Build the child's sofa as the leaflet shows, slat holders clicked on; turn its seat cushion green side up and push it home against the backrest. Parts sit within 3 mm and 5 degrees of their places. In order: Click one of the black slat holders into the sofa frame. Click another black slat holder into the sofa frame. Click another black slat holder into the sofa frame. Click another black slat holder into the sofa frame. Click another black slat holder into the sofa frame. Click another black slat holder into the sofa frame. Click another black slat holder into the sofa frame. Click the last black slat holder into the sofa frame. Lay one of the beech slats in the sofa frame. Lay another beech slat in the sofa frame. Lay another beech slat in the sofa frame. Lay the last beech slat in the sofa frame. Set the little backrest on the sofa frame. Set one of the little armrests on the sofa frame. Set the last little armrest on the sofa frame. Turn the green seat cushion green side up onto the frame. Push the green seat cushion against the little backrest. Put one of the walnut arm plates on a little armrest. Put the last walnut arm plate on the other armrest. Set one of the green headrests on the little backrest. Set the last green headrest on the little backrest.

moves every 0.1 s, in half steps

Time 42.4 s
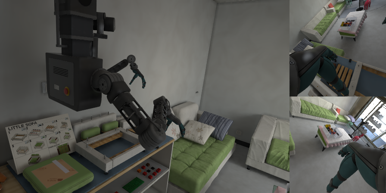C514 R560628533501600500599499485096t515488623i521606624m504606625r487607622e518597449 L492576643481597483404478483096t515512623i521394624m504394625r487393622e403572628

R540500386498540500500 L547412463518510495500e521408515
R542500389500540500500 L535406454529504492500e513418511
R540500388500538500500 L528406446535502490500e514426505
R537500394498536500500 L524404441537498490500e510418503
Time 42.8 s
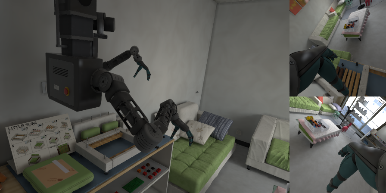C514 R569628511500600501591500459096t515488623i521606624m504606625r487607622e512592437 L500557634485599503403486482096t515512623i521394624m504394625r487393622e407554630

R532498406498532500500 L524404441537498490500e508410497
R527500430498526500500 L522404443539498491500e511406491
R517502451498518500500 L522408441539500491500e521414479
R510498473498510500500 L524406441537500490500e522410471
